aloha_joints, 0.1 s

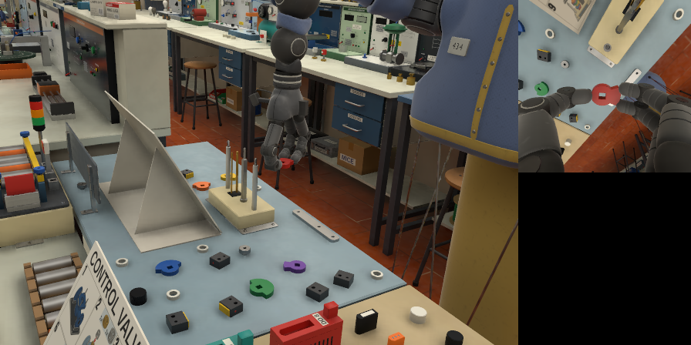R joints 111 30 -113 121 -71 9 -31, 631 -86 171, 0 1 -100, -86 -51 -1, 38, tips 0 -31 158, 15 30 160, -15 30 160. Torso joints 693. Base. Camera 1208 800 567, -47 -80 -37, -87 49 3
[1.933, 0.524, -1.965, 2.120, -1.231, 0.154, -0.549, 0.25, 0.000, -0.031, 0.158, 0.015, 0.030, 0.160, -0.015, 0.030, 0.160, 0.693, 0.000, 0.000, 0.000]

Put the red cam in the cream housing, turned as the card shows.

[2.016, 0.563, -1.992, 2.120, -1.235, 0.224, -0.412, 0.16, 0.000, -0.023, 0.155, 0.015, 0.024, 0.158, -0.015, 0.025, 0.157, 0.691, 0.000, 0.000, 0.000]
